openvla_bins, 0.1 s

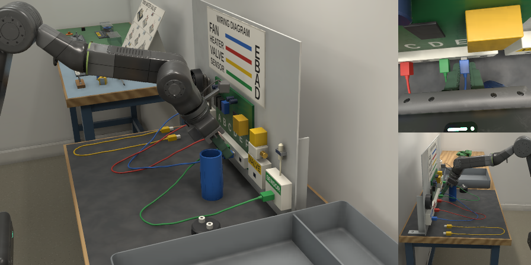R 63 45 1239, 53 70 47, 31 36 -88, 17. Base. Camera 1470, -5 -92 -39

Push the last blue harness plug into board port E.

131 127 129 128 128 128 0 128 128 128
